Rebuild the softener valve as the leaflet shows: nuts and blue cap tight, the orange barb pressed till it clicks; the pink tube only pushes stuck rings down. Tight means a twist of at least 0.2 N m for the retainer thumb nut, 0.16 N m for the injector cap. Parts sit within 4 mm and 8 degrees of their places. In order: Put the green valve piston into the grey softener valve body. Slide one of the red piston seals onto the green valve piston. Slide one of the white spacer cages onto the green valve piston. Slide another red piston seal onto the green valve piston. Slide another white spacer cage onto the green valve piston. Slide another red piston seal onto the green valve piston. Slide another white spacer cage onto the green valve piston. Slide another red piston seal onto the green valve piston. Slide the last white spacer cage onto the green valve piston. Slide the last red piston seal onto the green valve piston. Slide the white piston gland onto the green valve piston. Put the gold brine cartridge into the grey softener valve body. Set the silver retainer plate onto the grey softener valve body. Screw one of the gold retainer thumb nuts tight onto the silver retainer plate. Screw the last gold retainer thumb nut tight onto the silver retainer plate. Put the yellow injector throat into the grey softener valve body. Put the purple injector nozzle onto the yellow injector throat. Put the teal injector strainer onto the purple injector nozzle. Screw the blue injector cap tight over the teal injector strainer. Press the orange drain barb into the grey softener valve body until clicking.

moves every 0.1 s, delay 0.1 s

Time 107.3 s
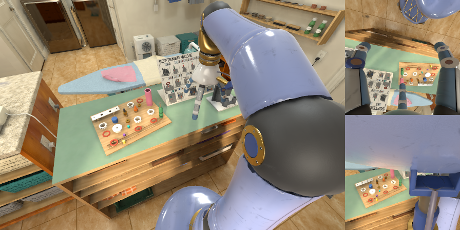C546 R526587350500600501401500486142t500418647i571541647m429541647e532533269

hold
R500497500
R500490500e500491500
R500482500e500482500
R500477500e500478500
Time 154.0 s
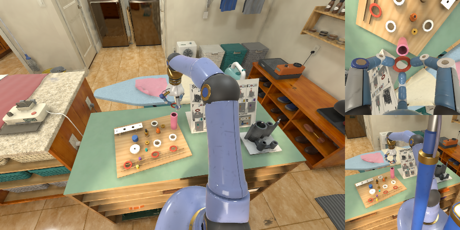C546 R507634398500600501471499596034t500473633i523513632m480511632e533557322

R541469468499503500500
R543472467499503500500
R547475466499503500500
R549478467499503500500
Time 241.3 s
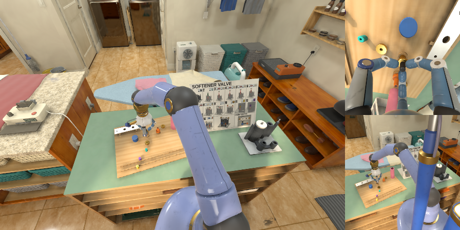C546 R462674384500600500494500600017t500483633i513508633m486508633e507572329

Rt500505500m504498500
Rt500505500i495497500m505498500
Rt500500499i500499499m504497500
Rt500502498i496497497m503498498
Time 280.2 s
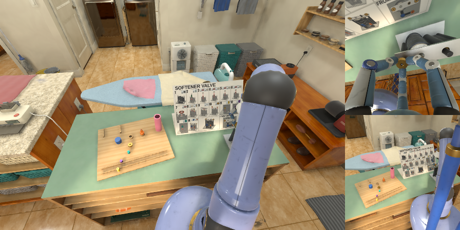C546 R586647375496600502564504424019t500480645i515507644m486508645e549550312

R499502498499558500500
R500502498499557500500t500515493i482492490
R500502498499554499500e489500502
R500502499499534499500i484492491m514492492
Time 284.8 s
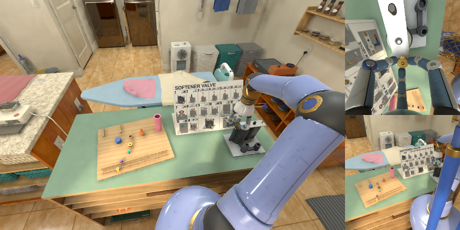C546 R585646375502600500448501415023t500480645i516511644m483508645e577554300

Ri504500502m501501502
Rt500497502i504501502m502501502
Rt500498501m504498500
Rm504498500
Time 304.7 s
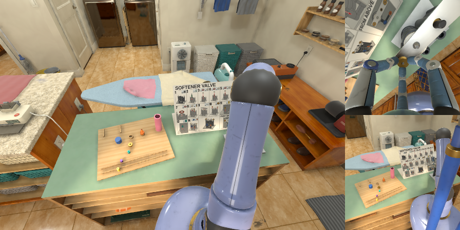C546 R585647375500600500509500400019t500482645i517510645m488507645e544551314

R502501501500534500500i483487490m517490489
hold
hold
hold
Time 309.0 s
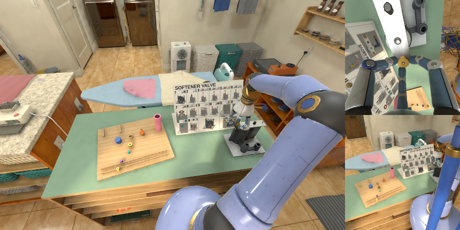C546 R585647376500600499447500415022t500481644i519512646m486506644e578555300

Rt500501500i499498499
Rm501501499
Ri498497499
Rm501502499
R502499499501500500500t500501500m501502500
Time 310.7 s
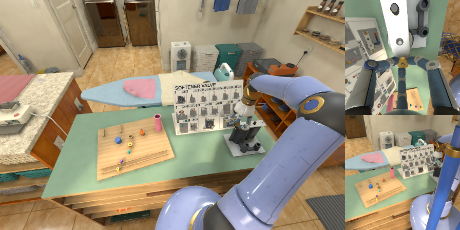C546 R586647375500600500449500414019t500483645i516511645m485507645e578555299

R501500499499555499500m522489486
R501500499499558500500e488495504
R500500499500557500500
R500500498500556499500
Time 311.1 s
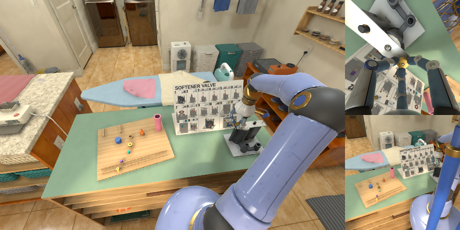C546 R586647375500600501402500480019t500482645i516511645m485507645e572552301

R500500498499557500500
R500500498499557500500
R500500498499557500500
R499500498500557500500
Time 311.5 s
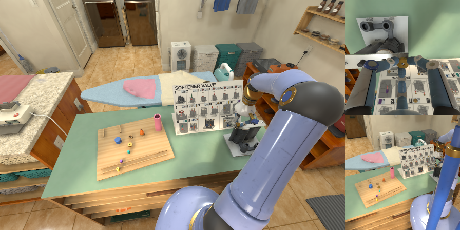C546 R586647375500600500413500550019t500483645i516511645m485507645e567551303

R499500498500557500500i480485486m523490485
R499500499499557500500
R499500499499557500500e491499504
R498500499500556499500
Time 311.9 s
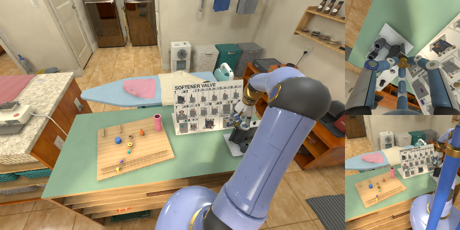C546 R586647375500600500490500599019t500483645i517510645m486507644e561550306

R498500499500557499500
R498500500500553500500
R499500500500534500500
R499500501500513500500
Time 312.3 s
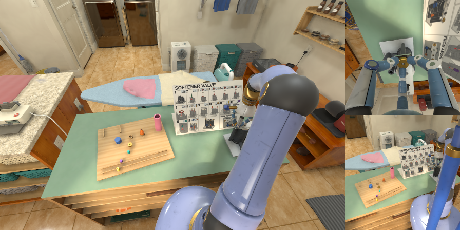C546 R586647375500600500557500582019t500483645i517510645m486508644e558549307

Ri477486485m521488486
hold
R499500501500503500500t500520488i473484481m525486482
R499500501500519500500t500525484i469481475m530483476
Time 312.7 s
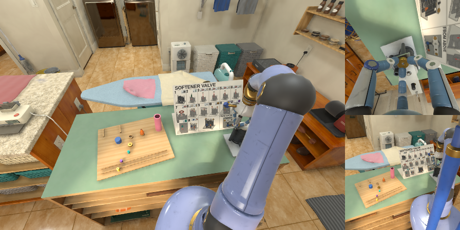C546 R586647375500600500566500575019t500483645i517510645m486507644e557550308

R500500501500536499500t500526484i468480474m531483475
R500500502500546499500
R501500502500544499500
R501500502501528500500
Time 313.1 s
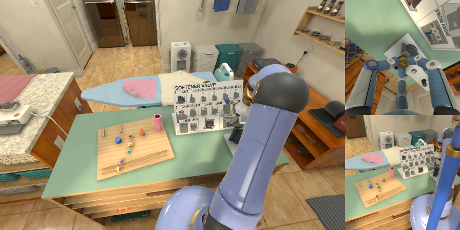C546 R586647375500600500592500538018t500483645i516510644m486506644e555550309

hold
R501500502500502499500
hold
hold
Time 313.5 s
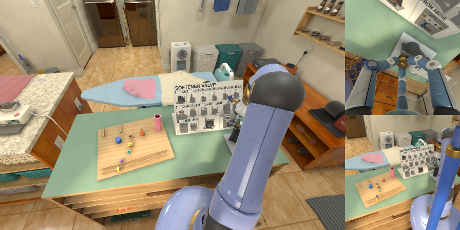C546 R586647375500600500599500515018t500483645i516510644m486506644e553550310

R501500502500517500500
R501500502500534500500
R502500502500541499500e496500502
R502500502500539499500
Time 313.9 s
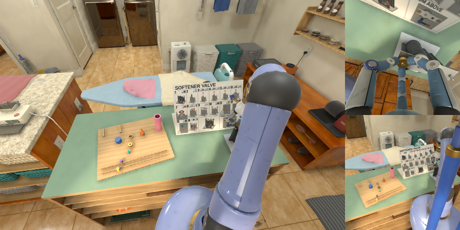C546 R586647375499600499599501483018t500483645i516510644m486506644e552550311

R503500502501525499500
R503500502501510499500i470479475m532486476
hold
hold
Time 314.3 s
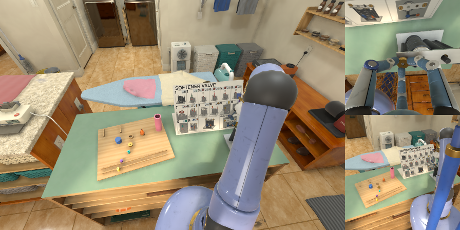C546 R586647375500600500589500455018t500483645i516511644m486506644e551550311

R502499501500518500500
R501500501500536499500
R501500501500543499500
R502499501500541499500
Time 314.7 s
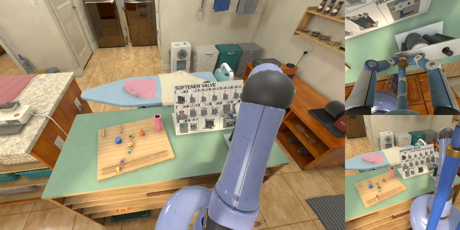C546 R585647375499600500575501434018t500483645i516510644m487507644e549550311

R503500501500526500500
hold
hold
R503500500500520499500
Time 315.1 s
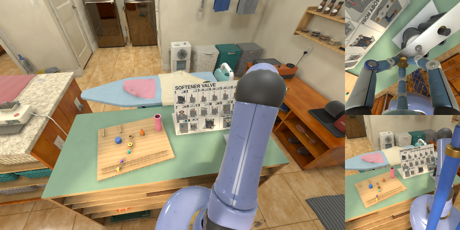C546 R585647375499600500544501410018t500483645i516510644m487507644e547550313

R503499500499539499500
R503499500499547499500
R503500499500544499500
R503500499500528499500
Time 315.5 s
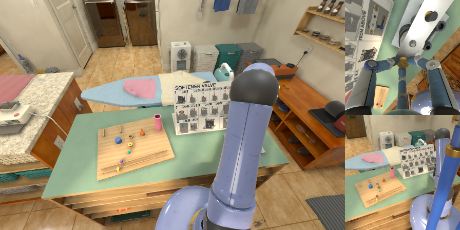C546 R585647375499600500501500400018t500483645i516510644m486507644e544551314

hold
hold
R503499498500501500500
Rt500520489i476483483m525488483
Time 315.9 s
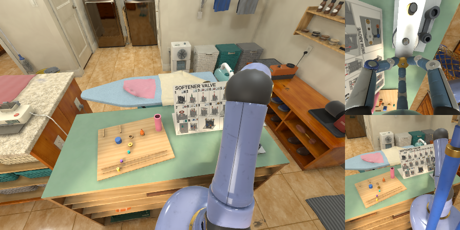C546 R585647376500600501476500403018t500483645i516510644m486507644e543551315

Rt500507497i491494496m509496496
Rt500499500i500500501m500500501
Rt500499500i501501500m499501500
Rt500499499i502501499m500501499
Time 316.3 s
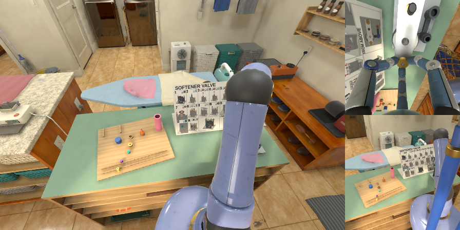C546 R585647375500600501476501403022t500480646i517510645m484507646e543551315

Rt500500499
hold
Ri499500500
R501500500500496500500
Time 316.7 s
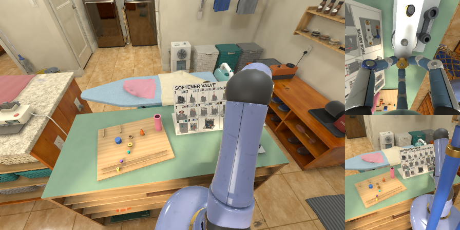C546 R585647375500600501476500403026t500479645i518511644m482508645e542551315

R501500500500476500500
R500500500500455500500i499499500m504500498
R500500500500446500500
R499500500500444500500
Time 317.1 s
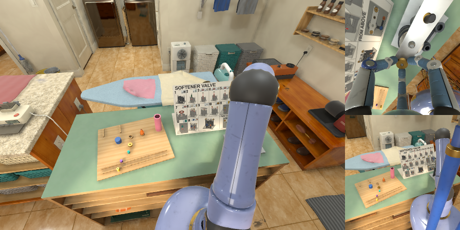C546 R585647375500600500530500405024t500479645i517511644m483508645e545550313

R500500500500443500500t500501500m504500499
R500499501500443501500
R499499501499444501500e514499494
R499500501500443501500
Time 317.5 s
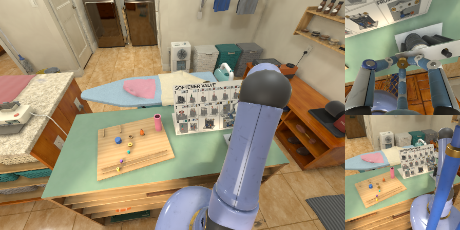C546 R585647375500600500587500450024t500480645i517511645m484509645e549550312

R500500501500443501500m503499499
R500500501500444501500m504499499
R499500501500443501500
R499500501500443501500i499498500
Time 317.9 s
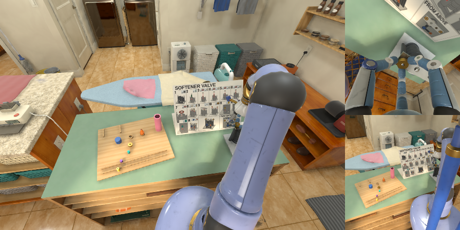C546 R585647375500600499591500542024t500480645i518511645m482508645e555550309

R499500501500443501500
R499500501500443501500m506500498
R499500501500443501500m507500498
R499500501500447501500
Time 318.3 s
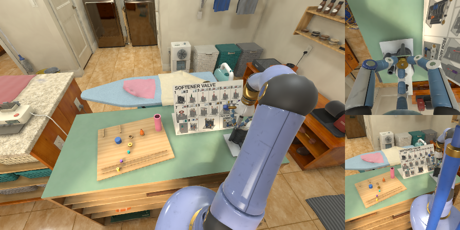C546 R585647375501600500538500592024t500480645i517510645m482508645e558550307

R499500501500467501500
R498501501500488500500m508501497
R498501500i499501499
hold
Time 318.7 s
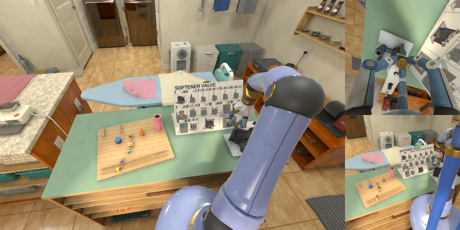C546 R585647376501600500498500600023t500479645i517509645m484509645e561550306

Rt500497501i501501502m500502501
Ri500499502m497501501
Rm497501502
Ri497498501
Ri496498500
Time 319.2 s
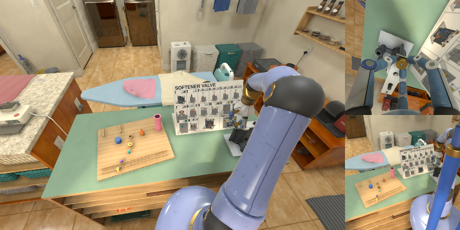C546 R585647376501600500499500600027t500477646i517510646m482511646e561550306

Ri496498500m499500500
Ri495497500
Rt500505499i493496497m507496497
Rt500517493i479488486m522487488
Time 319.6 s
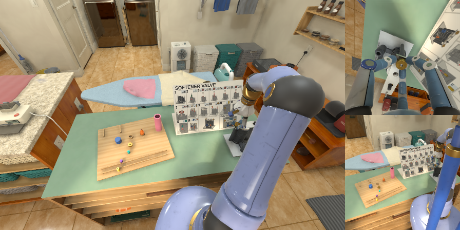C546 R585647376501600500499500600025t500476646i514508647m481511647e561550306

Rt500526486i468482473m533481476
Rt500527483i465480468m535480471
Rt500526484i466481470m534480472
R501498499500503500500i466483471
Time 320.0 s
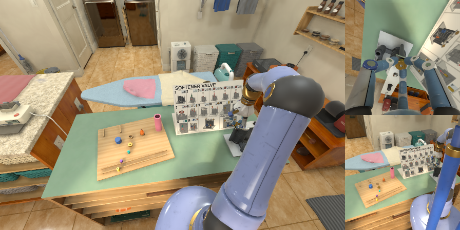C546 R585647376501600500499500600018t500481645i512505645m485511645e561550306

R501498500500519500500m532478473
R501498500500536500500i465485471m532477473
R501498499500545500500
R501498499500544500500i464488471m530474473
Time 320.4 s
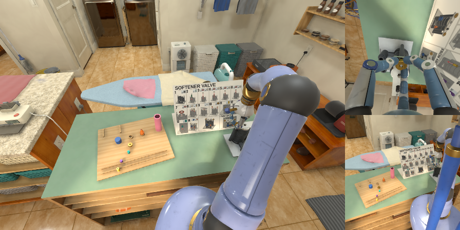C546 R585647376500600500542500591018t500482644i513503645m487513645e558550307

R501498499500527500500
R500498498500510500500
Rt500524486i463489471m529473473
hold
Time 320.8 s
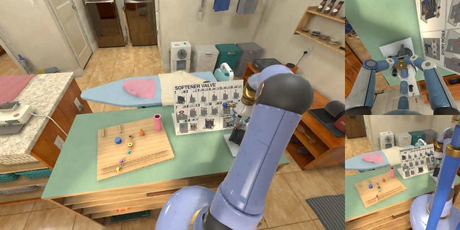C546 R585647376500600500563500578017t500482644i513503645m487513645e557550308

R500498498500502500500i463489471m529472472
R500498498499516500500e500500500
R500498498499531500500
R500498498500538499500i463489471m529472472
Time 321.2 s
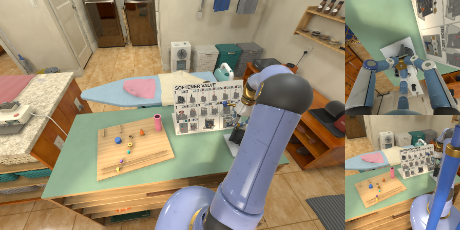C546 R585647376499600500575501567017t500482644i513504645m486512645e557550308

R500498497500537499500
R499498497500523500500
hold
hold
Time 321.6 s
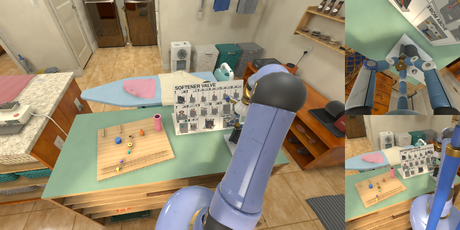C546 R585647376500600500595500531018t500482644i511507645m483510646e554550309

R500498496499519500500i465488472m532474471
R500498495499538500500
R500498495500545500500
R499498496500542500500i468487473m535476470
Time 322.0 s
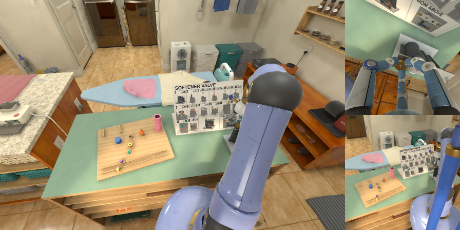C546 R586647375499600500599501487018t500482644i508508645m480508646e552550310

R499498497500526500500
R498498498500510500500t500523486i470485474m537478470
hold
hold
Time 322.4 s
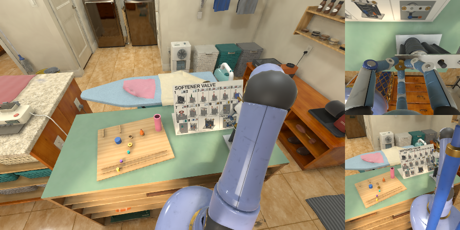C546 R586647375499600500593501464018t500482644i508508644m480508646e550550311

R498498498500518500500
R498498498500537500500i471485475m537479470
R497498499500544500500
R497498499500542500500e494500501
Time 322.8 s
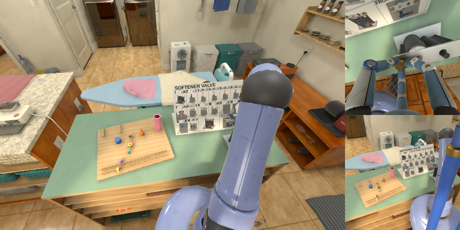C546 R586647375499600500575501434018t500482644i508508645m481509646e549550311

R497498500500526500500
hold
R496498501500502500500
Ri470485475m537478469
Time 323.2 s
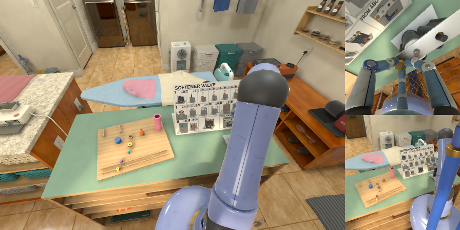C546 R586647375499600500551500414018t500483644i509508645m481510646e548550312

hold
R496498501501502500500
R495498500501518500500
R494498500500535500500
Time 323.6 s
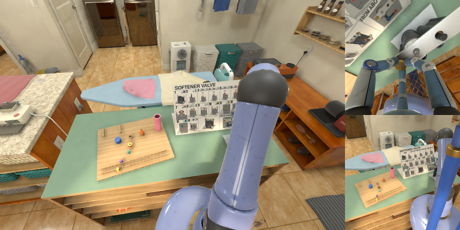C546 R586647375500600500547501412018t500483644i509507645m482510646e547550312

R494498500500543500500t499522487m537476467
R495498501500542500500
R496498501500527500500
hold
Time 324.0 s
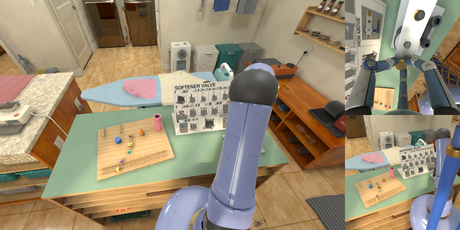C546 R585647374499600500491500400018t500482644i512506645m484512645e544550313

R496498502
R496498502501500500500
Ri466488474m535474467
hold
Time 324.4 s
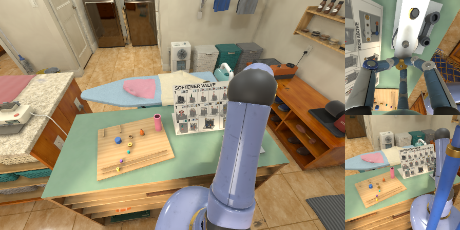C546 R585647374500600501487501401017t500482644i512506645m485512645e543550313

Rt500517491i473491482m529480477
Rt500506497i490497495m511492494
Rt500499500i501500500m500500501
Rt500499500m499500500
Rt500498500i500500499m498500500
Ri499500499m498500499
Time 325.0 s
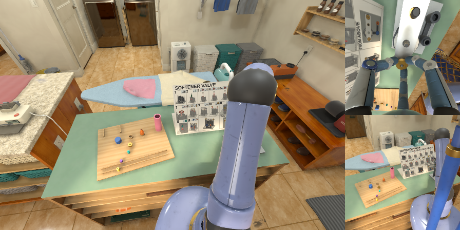C546 R585647374500600501487501401023t500480644i516507647m484513646e543550313

hold
Ri497499499
R499500500500496500500t500501500i496499498
R499500500500476500500t500502500
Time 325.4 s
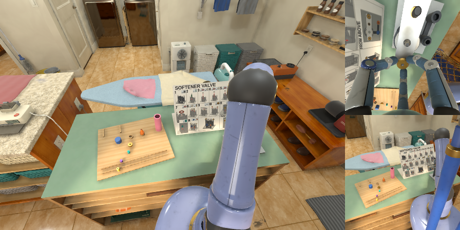C546 R585647374500600501487501401025t500479644i517508647m482513645e543550313

R499500500500455500500i495498498
R499500500500445501500
R499500500500444501500t500502499i495496497
R498500500500443501500i495495497
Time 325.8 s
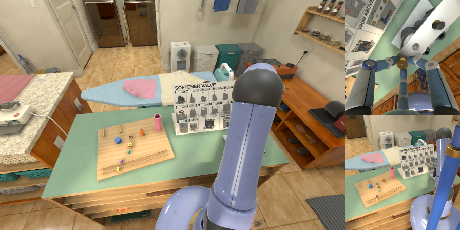C546 R584647374499600500550501414025t500480645i516510646m482513645e547549311

R497500500500443500500i495494497
R497500500500444500500t500502499
R497500499499443501500i494493497
R498500499499443501500t500501500i494492497e514500495
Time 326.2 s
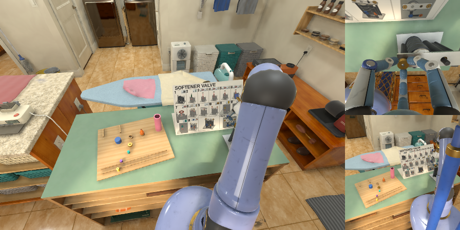C546 R584647374500600500598500480024t500482644i516511646m482513645e551549310

R498500499500442501500i494491496
R498500499500444501500t500499500i494491496
R498500499499444501500m501499500
R499500499499443501500m502499500
